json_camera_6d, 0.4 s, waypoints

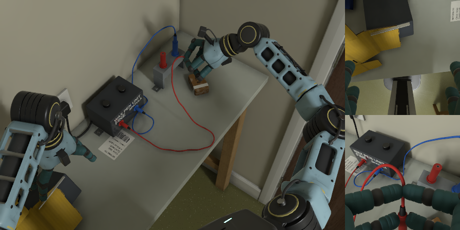R 38 -147 1222, -78 27 57, 14 -81 57, 0, tips 19 -6 109, 19 7 109, -19 11 109, -19 -11 109. L -238 122 922, 0 58 82, 70 -58 41, 112, tips 19 66 131, 19 -66 131, -19 -66 131, -19 66 131. Base. Camera 1093, 0 -58 -82
{"right": {"position": [0.038, -0.147, 1.222], "rotation": [-0.613, -0.521, -0.593, 0.138, -0.810, 0.569], "gripper": 0.000, "thumb": [0.019, -0.006, 0.109], "index": [0.019, 0.007, 0.109], "middle": [-0.019, 0.011, 0.109], "ring": [-0.019, -0.011, 0.109]}, "left": {"position": [-0.238, 0.122, 0.922], "rotation": [-0.710, -0.574, 0.407, 0.704, -0.580, 0.410], "gripper": 0.112, "thumb": [0.019, 0.066, 0.131], "index": [0.019, -0.066, 0.131], "middle": [-0.019, -0.066, 0.131], "ring": [-0.019, 0.066, 0.131]}, "base": [0.000, 0.000, 0.000]}

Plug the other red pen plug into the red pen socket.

{"right": {"position": [0.003, -0.201, 1.233], "rotation": [-0.237, -0.649, -0.723, 0.445, -0.734, 0.513], "gripper": 0.000, "thumb": [0.019, -0.003, 0.107], "index": [0.019, 0.001, 0.105], "middle": [-0.019, 0.005, 0.105], "ring": [-0.019, -0.005, 0.105]}, "left": {"position": [-0.238, 0.122, 0.922], "rotation": [-0.710, -0.575, 0.407, 0.704, -0.580, 0.410], "gripper": 0.112, "thumb": [0.019, 0.066, 0.131], "index": [0.019, -0.066, 0.131], "middle": [-0.019, -0.066, 0.131], "ring": [-0.019, 0.066, 0.131]}, "base": [0.000, 0.000, 0.000]}
